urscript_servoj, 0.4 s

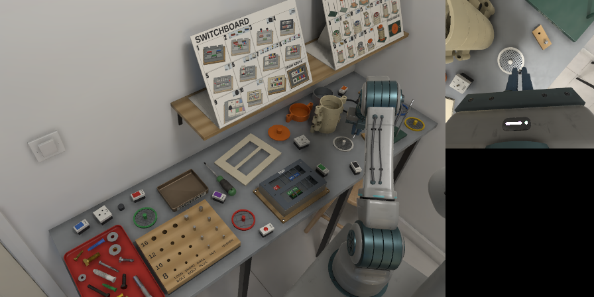R joints 51 52 -14 82 17 37 -9, 383 -559 99, 9 -17 -98, -89 -46 0, 8. Torso joints 552. Base. Camera 13 599 1182, 47 -49 -74, -72 -70 0
servoj([0.8924, 0.9102, -0.2427, 1.4273, 0.3012, 0.6402, -0.1632])
rq_move(237)
set_torso([0.552])
set_base([0.000, 0.000, 0.0000])

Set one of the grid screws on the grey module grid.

servoj([0.8594, 0.7203, -0.1020, 1.8128, 0.2494, 0.4323, -0.3936])
rq_move(254)
set_base([0.000, 0.000, -0.0001])
